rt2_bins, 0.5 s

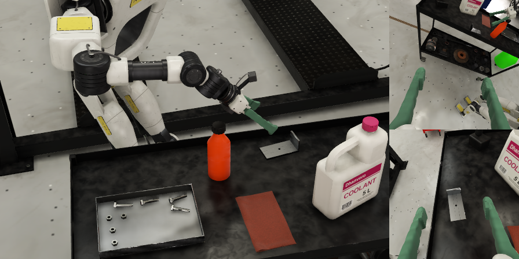R 706 -200 1110, 47 54 -70, 77 -64 2, 124. L 431 483 1250, 44 -60 -67, -66 -72 22, 124. Camera 1349 -1567 2253, -43 65 -62, 85 53 -3

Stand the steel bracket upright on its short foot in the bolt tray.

0 156 153 68 112 146 131 0 128 128 128 128 128 128 0
